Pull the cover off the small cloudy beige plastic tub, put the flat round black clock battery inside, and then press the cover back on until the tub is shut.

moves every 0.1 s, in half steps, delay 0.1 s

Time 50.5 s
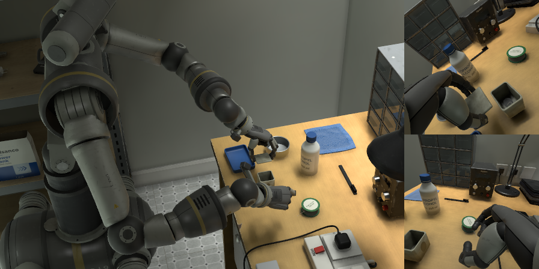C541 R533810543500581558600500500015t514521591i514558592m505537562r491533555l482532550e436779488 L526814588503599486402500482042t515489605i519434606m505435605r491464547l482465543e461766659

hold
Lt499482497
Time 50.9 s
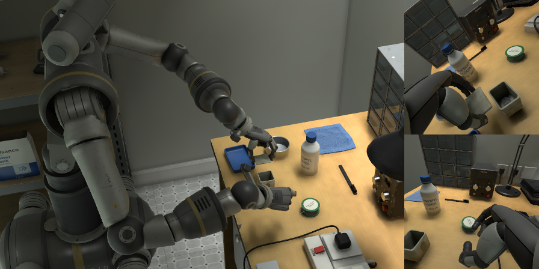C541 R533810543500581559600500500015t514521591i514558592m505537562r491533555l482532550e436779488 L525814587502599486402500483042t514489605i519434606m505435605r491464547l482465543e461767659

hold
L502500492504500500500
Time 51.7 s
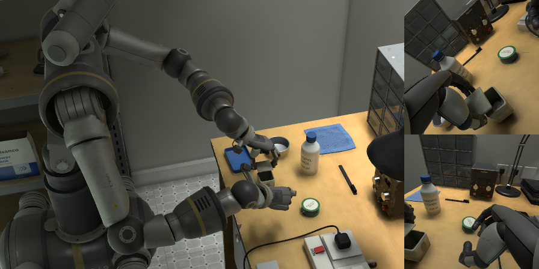C541 R533810543500581559600500500015t514521591i514558592m505537562r491533555l482532550e436779488 L527816579502600496401501484042t514489605i519434606m505435605r491464547l482465543e463765647

L504512482
L502514492502500500500e502496486
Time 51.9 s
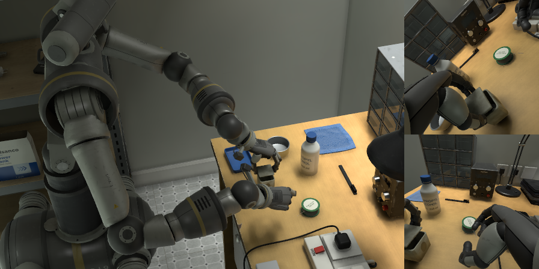C541 R533810543500581559600500500015t514521591i514558592m505537562r491533555l482532550e436779488 L527817576502600499401502485042t513489605i519434606m505434605r491464547l482465543e464765643

L500512498
L500508500
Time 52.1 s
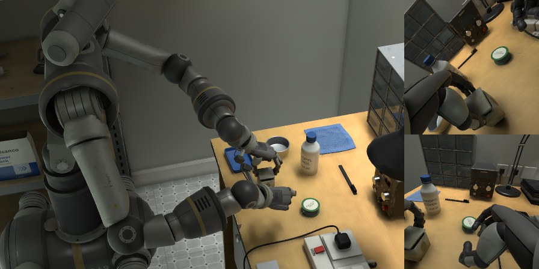C541 R533810543500581559600500500015t514521591i514558592m505537562r491533555l482532550e436779488 L527818575502600500401502485042t512489604i520434606m506434605r491464547l482465543e464765641

L500506500
hold
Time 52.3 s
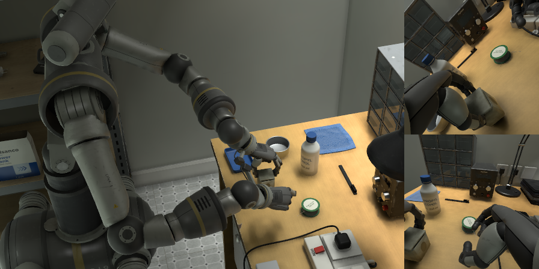C541 R533810543500581559600500500015t514521591i514558592m505537562r491533555l482532550e436779488 L527819575502600500401502485042t512489604i520434606m506434605r491464547l482465543e464765641

hold
hold
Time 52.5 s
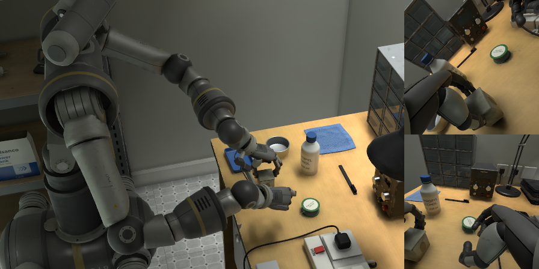C541 R533810543500581559600500500015t514521591i514558592m505537562r491533555l482532550e436779488 L527820575502600500401502485042t512489604i520434606m506434605r491464547l482465543e464765640

Lt501491499i500504499m500505499
Lt501500500i500501500m500501500
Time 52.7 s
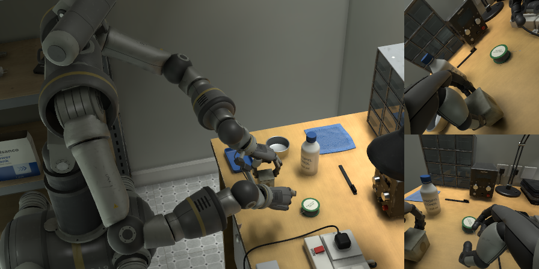C541 R533810543500581559600500500015t514521591i514558592m505537562r491533555l482532550e436779488 L527819575502600500401502485042t512489604i520434606m506434605r491464547l482465543e464765640

Lt500501500i500499500m500499500
hold
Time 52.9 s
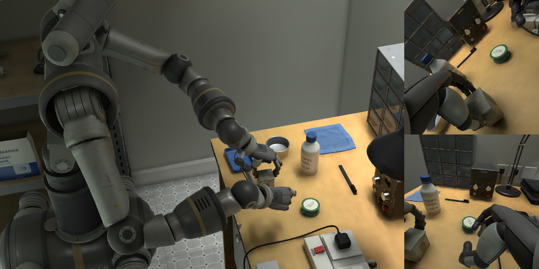C541 R533810543500581559600500500015t514521591i514558592m505537562r491533555l482532550e436779488 L527819575502600500401502485044t512490604i520434605m506434606r491464547l482465543e464765640

Li500499500m500499500
Lt500501500i500498500m500499500
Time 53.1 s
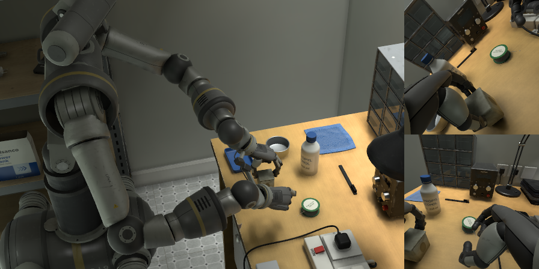C541 R533810543500581559600500500015t514521591i514558592m505537562r491533555l482532550e436779488 L527819575502600500401502485046t512491605i520433606m506433606r491464547l482465543e464765641

Lt500504500i500495500m500495500
Lt500505500i500495500m500495500r500501504l500500502
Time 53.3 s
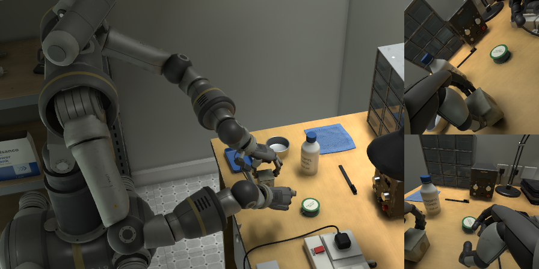C541 R533810543500581559600500500015t514521591i514558592m505537562r491533555l482532550e436779488 L527819575502600500401502485046t512491605i520432606m506432606r491464547l482465543e464765641

Lt500502500r500501503l500502504
Lr501502504l501502505
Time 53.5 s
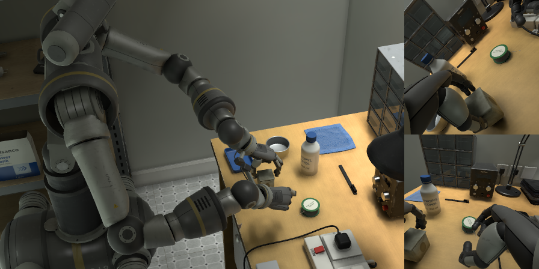C541 R533810543500581559600500500015t514521591i514558592m505537562r491533555l482532550e436779488 L527819575502600500401502485053t512494605i520429606m506429606r491465548l481465543e464765641

L500496500r500501504l500501503
L500488500r500500504
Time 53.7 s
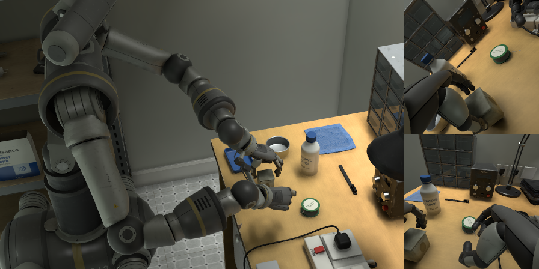C541 R533810543500581559600500500015t514521591i514558592m505537562r491533555l482532550e436779488 L527819575502600500401502485055t512495605i520428606m506428606r491466551l482466547e464765641

L500482500496498500500l500500501
L502480500492494502500r500500502
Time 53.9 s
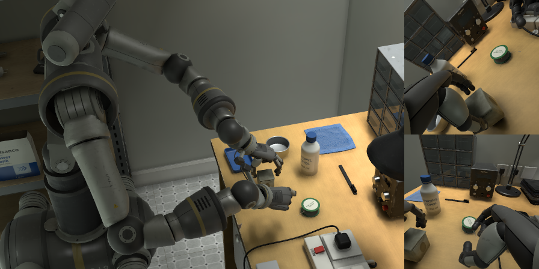C541 R533810543500581559600500500015t514521591i514558592m505537562r491533555l482532550e436779488 L527818575502600500401502485054t512494605i520428606m506428606r492466554l481466548e464765641

L502486500492494502500l501500501
L502494500
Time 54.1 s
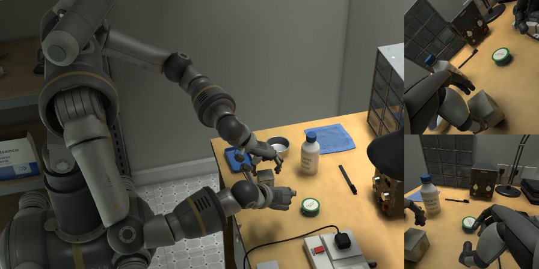C541 R533810543500581559600500500015t514521591i514558592m505537562r491533555l482532550e436779488 L527816575501600497402501483054t512494605i520428606m506428606r492466555l481467548e464764642

Ll500500501
hold
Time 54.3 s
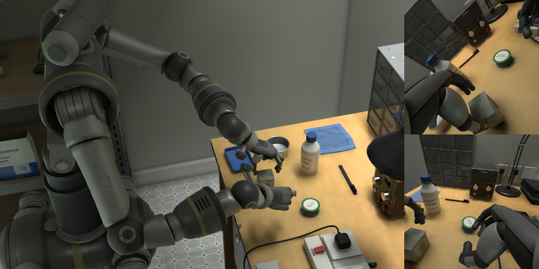C541 R533810543500581559600500500015t514521591i514558592m505537562r491533555l482532550e436779488 L528816575501600496402500481054t512494605i520428606m506428606r492466555l482467549e464764642

hold
Lt500497500i500503500m500504500l501501501
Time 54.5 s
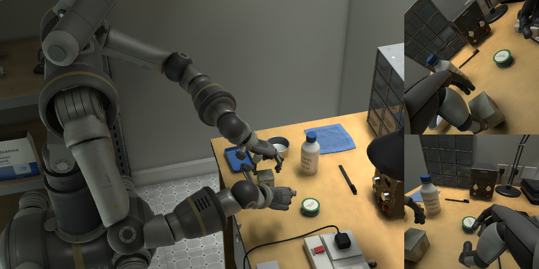C541 R533810543500581559600500500015t514521591i514558592m505537562r491533555l482532550e436779488 L528816575501600496402500481054t512494605i520428606m506428606r492466555l482467549e464764642

Lt500495500i500504500m500505500
Li500504500m500505500
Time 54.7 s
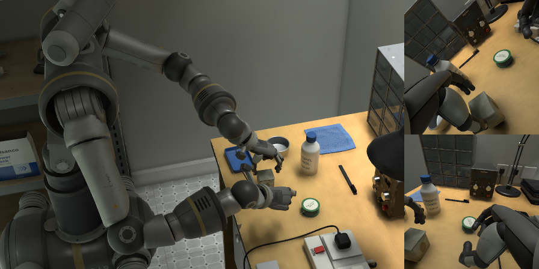C541 R533810543500581559600500500015t514521591i514558592m505537562r491533555l482532550e436779488 L528816575501600496402500481053t512494605i520428606m506428606r492466555l482467550e464764642

Lt500495500i500504500m500506500
Lt500496500i500505500m500506500
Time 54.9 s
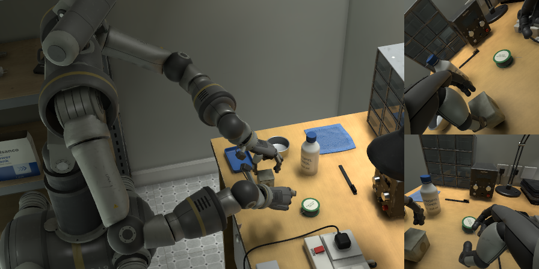C541 R533810543500581559600500500015t514521591i514558592m505537562r491533555l482532550e436779488 L528816575501600496402500481047t512491605i520431606m506432606r492466556l482467550e464764642

Lt500496500i500505500m500506500
Lt500496500i500505500m500506500
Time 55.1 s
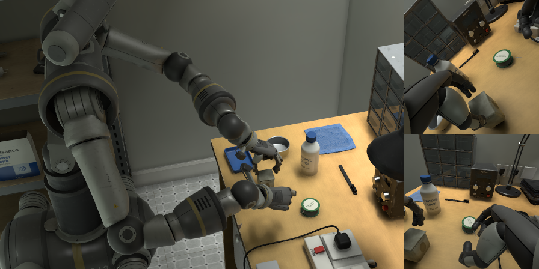C541 R533810543500581559600500500015t514521591i514558592m505537562r491533555l482532550e436779488 L528816575501600496402500481041t512488605i520434606m506436606r492466556l482468550e464764642

Lt500496500i500506500m500506500
Lt500496500i500506500m500506500
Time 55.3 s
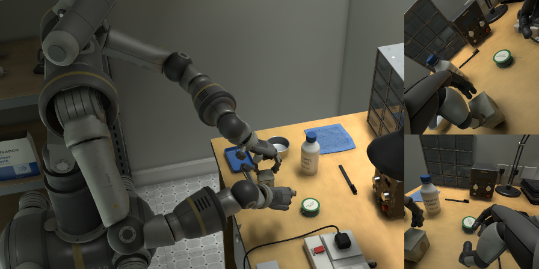C541 R533810543500581559600500500015t514521591i514558592m505537562r491533555l482532550e436779488 L528816575501600496402500481035t512486605i520437606m506439606r492466556l482468550e464764642

Lt500496500i500506500m500506500
Lt500495500i500506500m500506500
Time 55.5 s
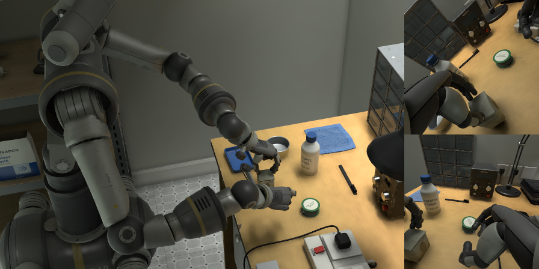C541 R533810543500581559600500500015t514521591i514558592m505537562r491533555l482532550e436779488 L528816575501600496402500481029t512484605i520441606m506443606r492466556l482468550e464764642

Lt500495500i500506500m500506500
Lt500495500i500506500m500506500
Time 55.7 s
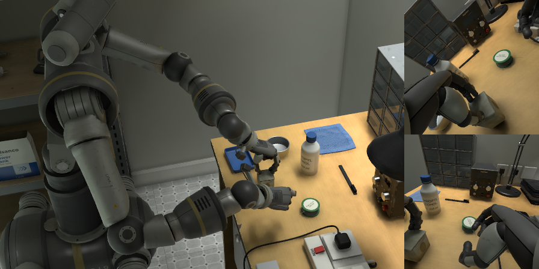C541 R533810543500581559600500500015t514521591i514558592m505537562r491533555l482532550e436779488 L528816575501600496402500481023t512481605i520444606m506447606r492466556l482468550e464764642

Lt500495500i500506500m500506500
Lt500495500i500506500m500506500
